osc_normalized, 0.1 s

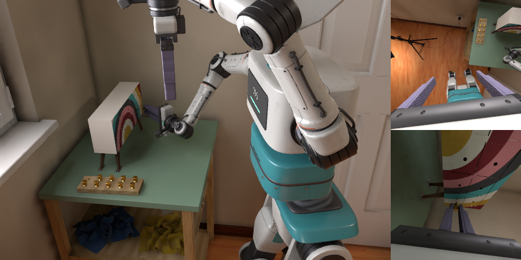R 467 -633 888, 57 -82 1, -1 0 100, 16. L 372 28 1275, 0 0 -100, 0 -100 0, 128. Base. Camera 386 891 1630, -7 -87 -49, -99 10 -4

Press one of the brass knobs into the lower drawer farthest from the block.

[0.000, 0.000, 0.000, 0.000, 0.000, 0.000, 1.00, 0.000, 0.000, 0.000, 0.000, 0.000, 0.000, -1.00, 0.000, 0.000, 0.000]
